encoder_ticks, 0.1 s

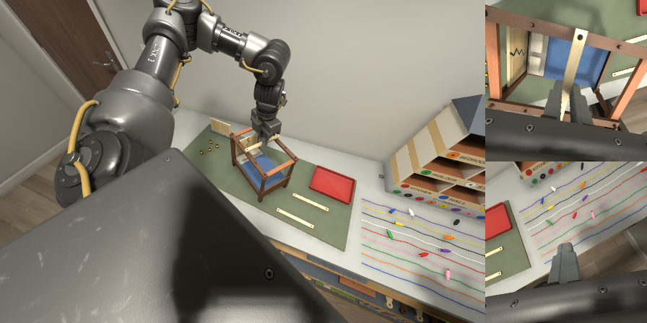R joints 117 55 -126 138 -58 -33 -21, 489 -320 1095, 57 6 -82, 9 -100 -1, 0. L joints 110 46 -120 115 -70 6 -36, 474 329 1052, 0 -1 -100, -22 -98 1, 13. Torso joints 845. Base. Head 46 53. Camera 102 54 1532, 42 43 -80, 72 -69 0
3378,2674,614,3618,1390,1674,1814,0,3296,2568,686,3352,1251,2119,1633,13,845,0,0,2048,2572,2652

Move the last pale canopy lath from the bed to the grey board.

3376,2677,614,3614,1393,1676,1807,0,3309,2519,710,3364,1241,2143,1633,0,845,0,0,2048,2572,2652
